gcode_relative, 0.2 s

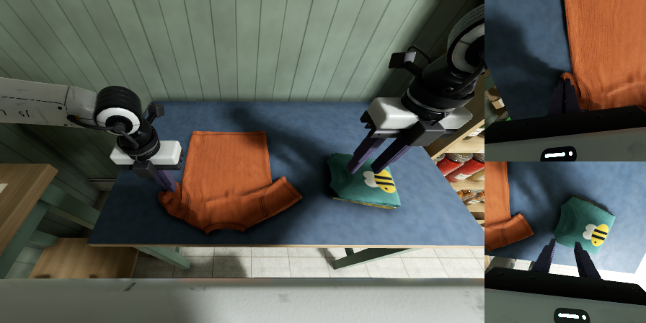R 377 -276 131, 0 0 -100, -1 -100 0, 44. L 385 197 23, 0 0 -100, 0 -100 0, 3. Base. Head 0 54. Camera 143 0 479, 58 0 -81, 0 -100 0

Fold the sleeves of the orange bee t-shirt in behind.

T2 G91 G1 X0.2 Y-2.8 Z13.4 A-0.3 B0.0 C-0.2 S0.0
